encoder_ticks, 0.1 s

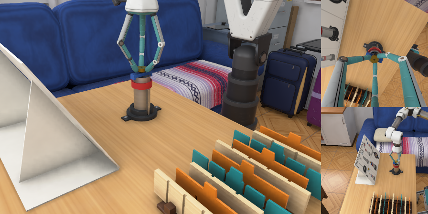R joints 108 29 -104 99 -79 81 78, 489 -25 144, 1 0 -100, -98 18 -1, 21, tips 0 -18 198, 17 5 199, -11 9 198. Torso joints 317. Camera 946 563 391, -60 -67 -44, -75 66 2
3279,2377,863,3177,1148,2973,2940,21,0,-18,198,17,5,199,-11,9,198,317

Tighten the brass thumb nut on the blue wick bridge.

3290,2367,850,3174,1159,2964,3225,25,0,11,187,-23,-9,180,15,-15,183,317
